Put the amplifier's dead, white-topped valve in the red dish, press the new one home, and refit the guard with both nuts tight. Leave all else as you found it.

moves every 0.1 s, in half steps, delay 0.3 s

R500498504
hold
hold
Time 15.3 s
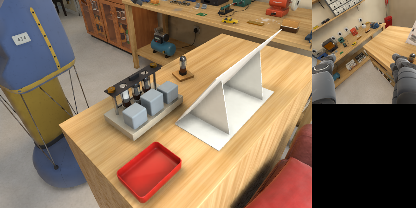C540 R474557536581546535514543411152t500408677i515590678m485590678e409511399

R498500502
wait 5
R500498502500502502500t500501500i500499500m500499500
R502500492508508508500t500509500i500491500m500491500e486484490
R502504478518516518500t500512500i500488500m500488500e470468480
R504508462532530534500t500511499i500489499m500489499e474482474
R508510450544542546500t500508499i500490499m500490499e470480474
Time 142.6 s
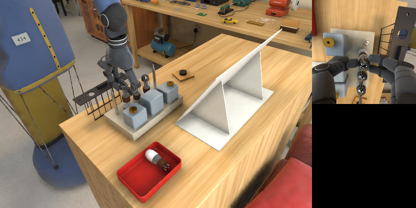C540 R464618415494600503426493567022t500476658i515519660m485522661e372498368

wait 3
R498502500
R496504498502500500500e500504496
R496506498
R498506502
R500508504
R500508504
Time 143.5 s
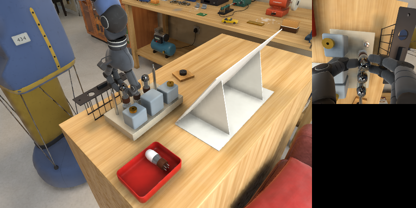C540 R463619414494600504426493567022t500476658i515519660m485522661e372498368

R500508502
R500512502t500511495i500490495m500488494
Rt500513494i500489494m500487493
Rt500514494i500488494m500486493
hold
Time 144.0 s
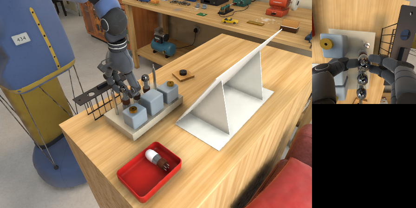C540 R464621414494600504426493567022t500476658i515519660m485522660e373499367

hold
R498508502
R498512502
R498514502
R498516502
R500518502
R500516502
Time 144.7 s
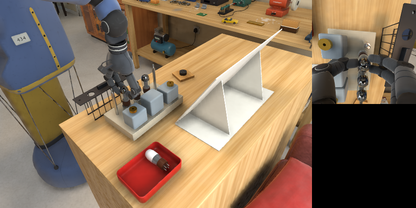C540 R463622414494600504426493567022t500476658i515519660m485522660e373500367

hold
hold
R498510504
R498504504
R498498504
R498494504
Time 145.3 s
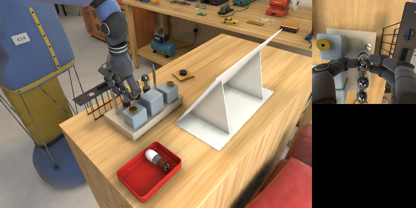C540 R463623414495600505426493567022t500476658i515519660m485522660e373501366

hold
R500494504
hold
hold
Rt500511494i500491495m500490495
Rt500504499i500497499m500496499
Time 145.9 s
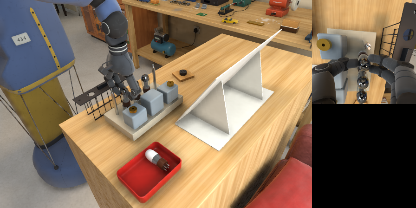C540 R464623414494600504426493567022t500476658i515519660m485522660e373500367

Rt500499500i500501500m500501500
Rt500498500i500502500m500502500
Rt500497500i500503500m500504500
Rt500496500i500504500m500504500
hold
Rt500499500i500504500
Rt500501500m500500499
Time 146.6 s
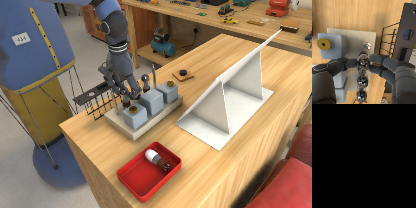C540 R464623414494600504426493567029t500472659i515522661m485525661e373500367

Ri500502499m500500499
R498494502
R498480502
R498460504
R492432508498502498500e480464514
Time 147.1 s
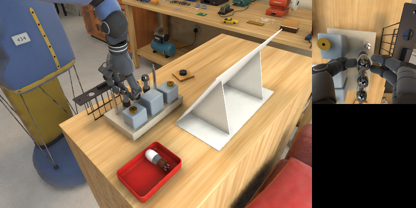C540 R463622414494600504426493567032t500472659i515526660m485526660e373500367

R480414516e466452514
R444432536496500496500e452460498
R410468554496500496500e446476482
R402496558496502496500e452492476
R416514552498502496500e468502478
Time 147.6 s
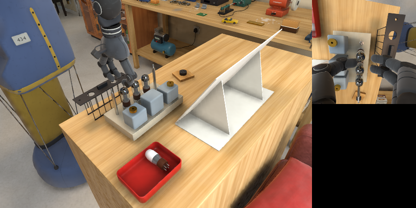C540 R458607418497600503426496568032t500472659i515526660m485527660e364490368

R446528536
R476532518500500500500
R494524508
hold
hold
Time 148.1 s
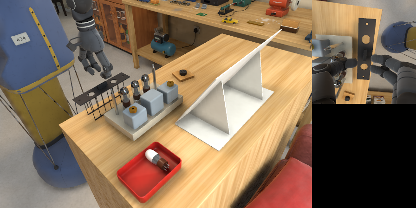C540 R440611428501600500427500568032t500472659i515526660m485527660e357490364

hold
hold
hold
R498512502
R498526502
R498532502
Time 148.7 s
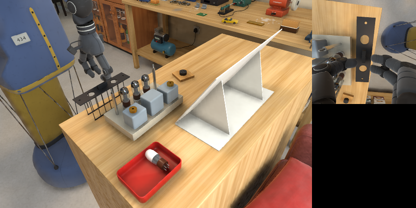C540 R440612428500600500427500568032t500472659i515526660m485527660e358491364

R498532504
R498530504
R500524502
R500512502
hold
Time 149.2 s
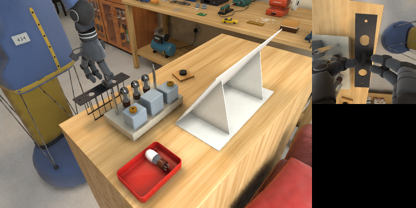C540 R440620429500600500427500568032t500472659i515526660m485527660e361496362

hold
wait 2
Rt500505500i500495500m500495500
hold
Rm500495500
Rt500503500i500495500m500495500
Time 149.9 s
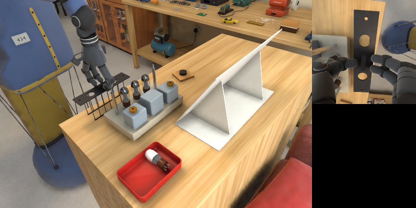C540 R440622428500600500427500568032t500472659i515526660m485527660e362497361

Ri500495500m500495500
Rt500503500i500495500m500495500
Rt500504500i500495500m500495500
Rt500504500i500495500m500495500
Rt500504500i500495500m500495500
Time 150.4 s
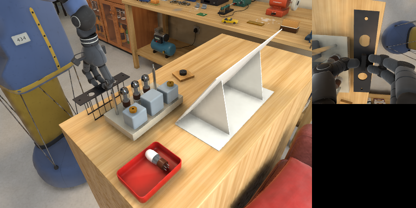C540 R440622428500600500427500568018t500478659i515518660m485518660e362497361

Rt500504500i500495500m500495500
Rt500502498i500498499m500498499
Rt500507495i500495496m500494496
Rt500512491i500491493m500490493
Rt500513492i500490494m500489494
Rt500514492i500489495m500488494
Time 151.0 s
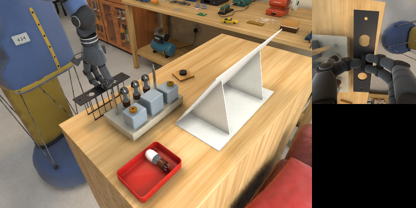C540 R440622429500600500427500568008t500482659i515513660m485513661e362497361

Rt500513493
hold
hold
R500486502e494490504
R498470502
R498450504
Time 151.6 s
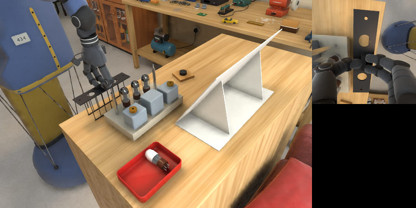C540 R440622428500600500427500568006t500484658i515512659m485512659e362497361

R500432504
R500414502
R500402502e464452520
R502396504e462448526
R508394504e468452528
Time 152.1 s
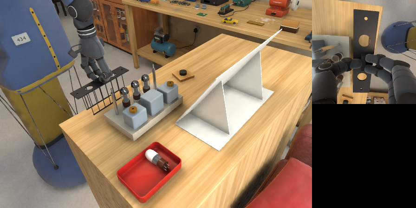C540 R439611428500600500427500568006t500484658i515512659m485512660e356489364

R530402500e490460534
R558418496e510452556
R586454494e534456570
R602480494e558480564
R600494492e568502548
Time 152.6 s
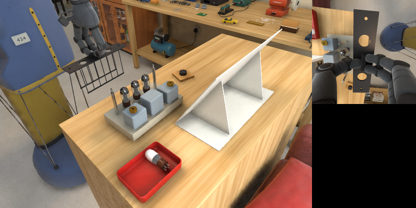C540 R444584428500600501427500568006t500484658i515512659m485512660e350475374

R588498490e562510538
R564496494
R540496498
R520498500
hold
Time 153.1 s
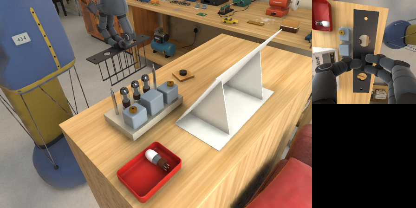C540 R469580425499600501427499568006t500484658i515512659m485512660e366473388

hold
hold
hold
R500496504
hold
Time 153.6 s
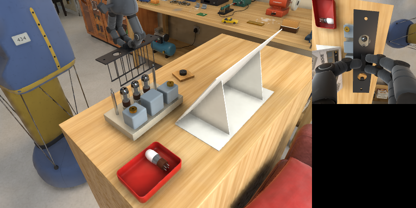C540 R473580424500600500427500568006t500484658i515512659m485512660e368474388

Rt500513493i500488494
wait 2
R498512504500500502500
R498528504502500504500
R500546504502500504500
R500554502
R500562502e524532484
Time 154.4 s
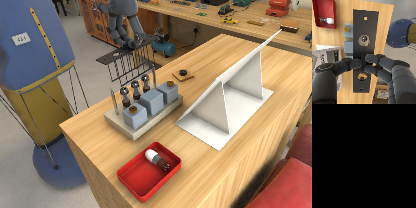C540 R473582425499600501427499568006t500483658i515512659m485512660e369476388

R498560502e522530484
R498552504500500500500e520530484
R498542502
R498532504
R500522504
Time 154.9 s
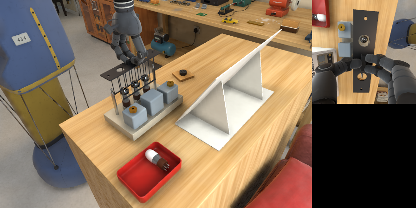C540 R473598425497600501427497568006t500483658i515512659m485512660e374483383

R500510504
hold
hold
hold
hold
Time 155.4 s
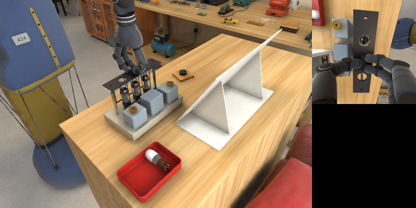C540 R473606425497600502427497568006t500483658i515512659m485512660e376487382

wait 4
R498500502
R498504504500498500500
R498508504
R500508502
R500508502
R498506504
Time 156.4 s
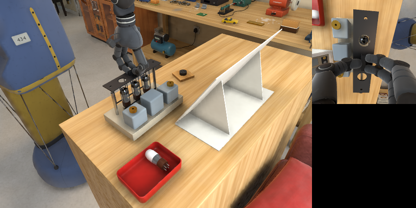C540 R473607425497600502426497568006t500483658i515512659m485512660e376487381

R498502504
hold
R500496502
hold
hold
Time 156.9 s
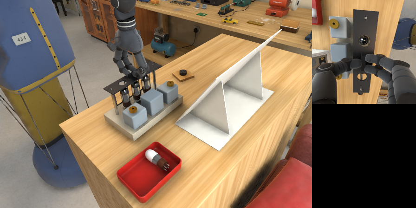C540 R473609425497600502426497568006t500483658i515512659m485512660e377488380

R500502502
R500508504
R498512504
R498510502
R500506502t500513494i500488493
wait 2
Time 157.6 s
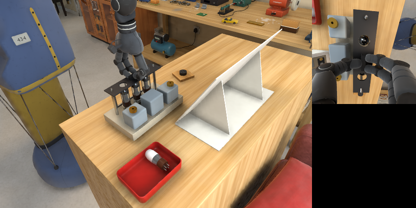C540 R473612425497600502426497568006t500483658i515512659m485512660e378490380

Rt500506497i500494497m500494497
Rt500500499i500499500m500499500
Rt500498500i500501500m500501500
Rt500498500i500503500m500503500
Rt500497500i500504500m500504500
Rt500493500i500510500m500510500
Rt500487500i500514500m500514500
Rt500491501
R498498502t500496500
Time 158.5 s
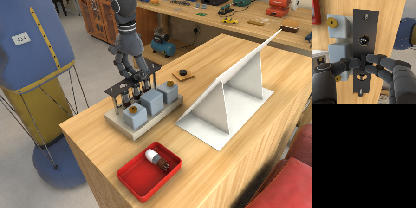C540 R473612425497600502426497568014t500479658i515516660m485516660e378490380

hold
hold
hold
R500488504
R500472504
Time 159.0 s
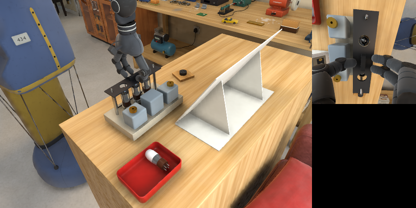C540 R473612425497600502426497568036t500470658i515529660m485529660e378490379

R500454492500488500500e486472514
R500440474500464498500
R500446444500444498500
R502472406500432498500
R504496382500426498500e470486492
